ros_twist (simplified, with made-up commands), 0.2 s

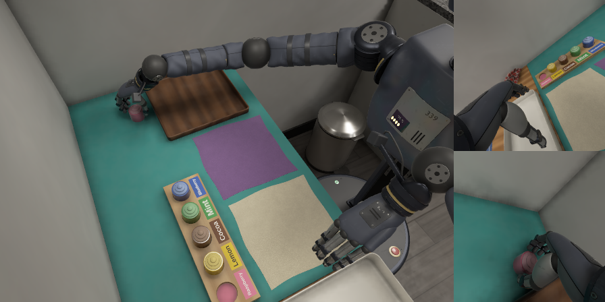R 696 -554 34, 0 0 -100, 73 -68 0, 59, tips 15 10 124, 21 83 125, 4 84 125, -13 84 122, -28 87 110. L 456 142 219, 0 0 -100, -100 0 0, 96, tips 15 12 123, 21 -106 124, 4 -106 125, -13 -107 122, -28 -104 102. Base. Camera 768 231 837, -27 -50 -82, -88 47 0

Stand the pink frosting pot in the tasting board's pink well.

right_twist: {linear: {x: 0.001, y: -0.001, z: -0.007}, angular: {x: 0.00, y: 0.00, z: 0.00}}
right_gripper: {position: 0.059}
right_thumb: {thumb_x: 0.000, thumb_y: 0.000, thumb_z: 0.000}
right_index: {index_x: 0.000, index_y: 0.000, index_z: 0.000}
right_middle: {middle_x: 0.000, middle_y: 0.000, middle_z: 0.000}
right_ring: {ring_x: 0.000, ring_y: 0.000, ring_z: 0.000}
right_little: {little_x: 0.000, little_y: 0.000, little_z: 0.000}
left_twist: {linear: {x: 0.000, y: 0.000, z: 0.000}, angular: {x: 0.00, y: 0.00, z: 0.00}}
left_gripper: {position: 0.096}
left_thumb: {thumb_x: 0.000, thumb_y: 0.000, thumb_z: 0.000}
left_index: {index_x: 0.000, index_y: 0.000, index_z: 0.000}
left_middle: {middle_x: 0.000, middle_y: 0.000, middle_z: 0.000}
left_ring: {ring_x: 0.000, ring_y: 0.000, ring_z: 0.000}
left_little: {little_x: 0.000, little_y: 0.000, little_z: 0.000}
cmd_vel: {linear: {x: 0.000, y: 0.000}, angular: {z: 0.00}}
